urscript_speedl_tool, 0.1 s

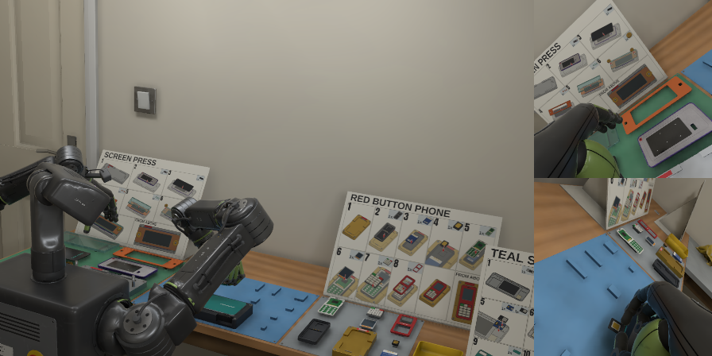R -72 685 1507, 0 100 1, 97 1 -23, 3, tips 18 33 106, 19 59 108, 7 44 66, -9 41 58, -21 40 52. L -432 580 1651, 0 100 0, -41 0 -91, 96, tips 15 12 123, 21 -106 124, 4 -106 125, -13 -107 122, -28 -104 102. Base. Camera 726, 1 25 97, 100 -6 0

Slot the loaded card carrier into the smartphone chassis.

speedl(in_tool([-0.143, 0.033, -0.044, -0.04, 0.08, 0.06]), a=5) # right
rq_move(255) # right
set_thumb([0.000, 0.000, 0.000]) # right
set_index([0.000, 0.000, 0.000]) # right
set_middle([0.000, 0.000, 0.000]) # right
set_ring([0.000, 0.000, 0.000]) # right
set_little([0.000, 0.000, 0.000]) # right
speedl(in_tool([0.000, 0.000, 0.000, 0.00, 0.00, 0.00]), a=5) # left
rq_move(0) # left
set_thumb([0.000, 0.000, 0.000]) # left
set_index([0.000, 0.000, 0.000]) # left
set_middle([0.000, 0.000, 0.000]) # left
set_ring([0.000, 0.000, 0.000]) # left
set_little([0.000, 0.000, 0.000]) # left
set_base([0.000, 0.000, 0.00])
